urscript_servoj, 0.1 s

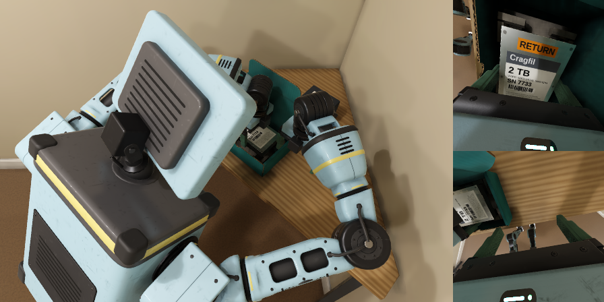R joints 131 38 -78 99 -80 106 -116, 514 -184 175, -1 1 -100, -1 -100 -1, 110. L joints 137 8 -106 76 -73 80 -26, 564 6 62, 0 0 -100, 100 -1 0, 101. Torso joints 314. Base. Camera 26 -382 945, 40 39 -83, 69 -73 -1
servoj([2.2918, 0.6655, -1.3528, 1.7285, -1.3918, 1.8466, -2.0276]) # right
rq_move(0) # right
servoj([2.3857, 0.1340, -1.8576, 1.3183, -1.2775, 1.3885, -0.4558]) # left
rq_move(20) # left
set_torso([0.314])
set_base([0.000, 0.000, 0.0000])

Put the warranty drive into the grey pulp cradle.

servoj([2.2918, 0.6661, -1.3527, 1.7299, -1.3915, 1.8465, -2.0269]) # right
servoj([2.3664, 0.1334, -1.8665, 1.3211, -1.2932, 1.3700, -0.4515]) # left
rq_move(70) # left
set_base([0.000, 0.000, 0.0003])
